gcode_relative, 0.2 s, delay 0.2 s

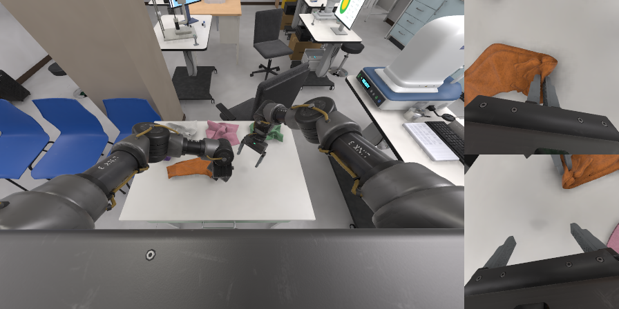R 535 -84 855, -38 33 -86, 64 77 1, 108. L 469 74 818, 35 16 -92, -50 -80 -33, 7. Base. Camera 119 -1 1554, 53 0 -85, 0 -100 0

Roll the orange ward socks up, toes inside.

T2 G91 G1 X0.0 Y0.0 Z0.4
